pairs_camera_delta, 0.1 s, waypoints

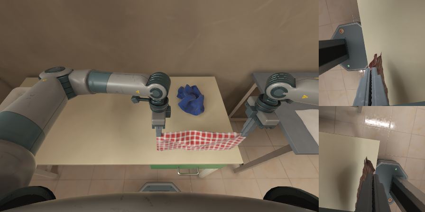R 380 122 621, 0 72 70, -1 70 -72, 2. L -3 122 622, 0 72 70, 1 -70 72, 2. Base. Head 0 55. Camera 1624, 0 -57 -82

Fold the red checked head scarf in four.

R: position x=+23 y=+7 z=-2 rotation rx=-0.8 ry=+0.2 rz=-0.2 grip=-1 | L: position x=+23 y=+6 z=-3 rotation rx=-0.8 ry=-0.1 rz=+0.1 grip=+1 | base forward=+0 left=+0 turn_left=+0.0 | head pan=+0.2 tilt=+0.0
